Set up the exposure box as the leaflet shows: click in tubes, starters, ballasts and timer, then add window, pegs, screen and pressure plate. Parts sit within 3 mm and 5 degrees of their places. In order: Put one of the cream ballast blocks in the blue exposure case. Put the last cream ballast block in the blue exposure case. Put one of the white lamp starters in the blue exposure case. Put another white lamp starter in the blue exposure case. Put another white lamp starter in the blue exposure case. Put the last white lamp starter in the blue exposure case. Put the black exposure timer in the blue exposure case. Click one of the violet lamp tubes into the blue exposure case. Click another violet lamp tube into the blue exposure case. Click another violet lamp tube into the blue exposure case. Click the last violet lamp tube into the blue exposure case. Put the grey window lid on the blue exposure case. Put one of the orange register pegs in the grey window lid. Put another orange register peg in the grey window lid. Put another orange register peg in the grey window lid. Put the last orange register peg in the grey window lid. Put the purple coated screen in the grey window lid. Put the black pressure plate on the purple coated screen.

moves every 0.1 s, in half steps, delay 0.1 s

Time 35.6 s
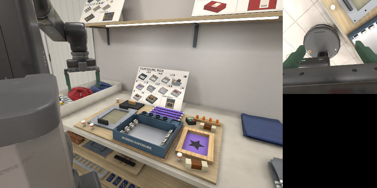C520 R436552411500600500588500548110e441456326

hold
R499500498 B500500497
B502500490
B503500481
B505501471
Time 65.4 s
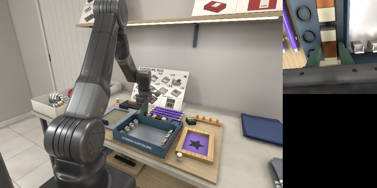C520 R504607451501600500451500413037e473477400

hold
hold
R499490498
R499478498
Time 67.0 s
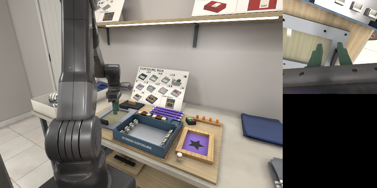C520 R459596438501600500497500400032e450465381

R399510467498468501500
R403522469500468500500
R414536472501472502500
R428542478499480503500
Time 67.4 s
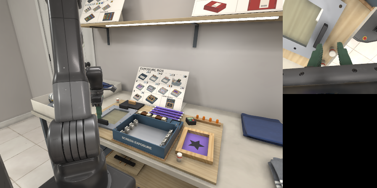C520 R438601431501600500520500402032e440465380

R456536486499488503500
R477522492501494502500
R493508495
hold
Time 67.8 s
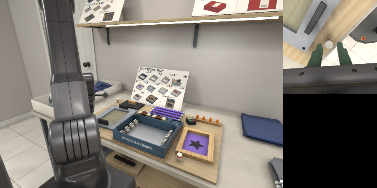C520 R432606429500600500526500404032e435467383

hold
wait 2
R501498502
hold
hold
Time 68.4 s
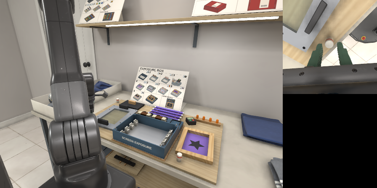C520 R432606430500600500526500403032e435467383

hold
R500506500500498500500
R500514500
R500526500
R502536499
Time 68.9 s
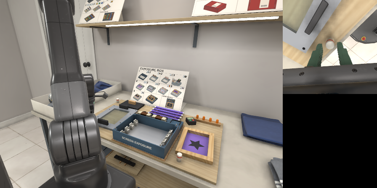C520 R431609430500600500527500404032e433469386

R502530499
R502518499
R501508497
hold
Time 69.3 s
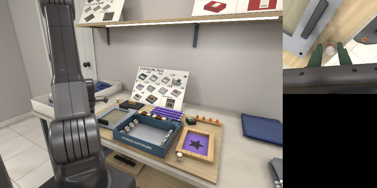C520 R432614430500600500527500404032e432472390

hold
R502498499500500500481
hold
hold
hold
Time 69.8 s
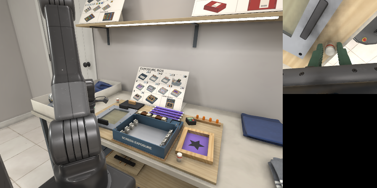C520 R432614430500600500527500404020e432472390

hold
R501498497500500500492
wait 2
R502500499
R502498499
R502492499
R504480500
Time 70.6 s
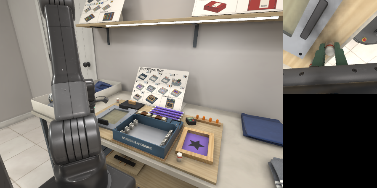C520 R431614430500600500527500404020e432472390

R516458505
R533436509
R553426516
R569428521
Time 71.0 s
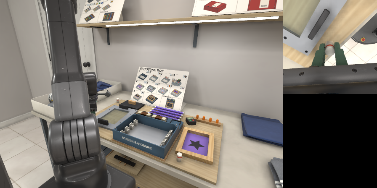C520 R438602432500600500527500404020e439466381

R581440526
R587452529
R593470531
R597488531
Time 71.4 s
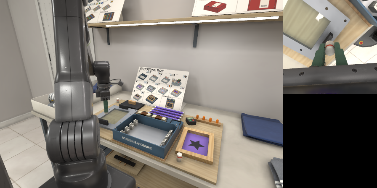C520 R456591439500600500527500404020e449463378

R601498533
R601500533
R601500533
R600500531
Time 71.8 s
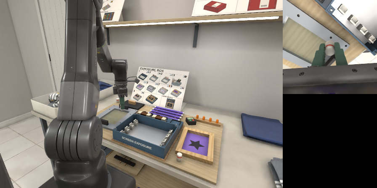C520 R478591446500600500527500404020e458466385

R601498533
R600498531
R598500532
R595506532
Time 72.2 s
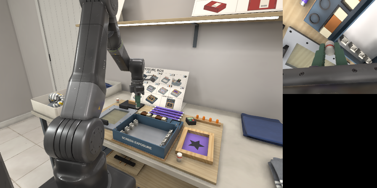C520 R500591453500600500527500404020e468471392

R584518527
R566534520
R541544512
R519548505
